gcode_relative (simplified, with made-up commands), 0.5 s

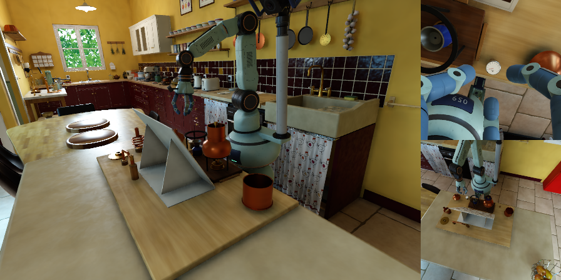R 334 -62 233, 11 1 -99, -23 -97 -4, 38, tips 0 -27 147, 23 14 146, -23 14 146. Base. Camera 815 935 477, -50 -79 -34, -84 55 -4

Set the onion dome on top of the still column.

G91 G1 X-5.9 Y-69.2 Z-30.2 A1.1 B-1.0 C-20.0 S38.1
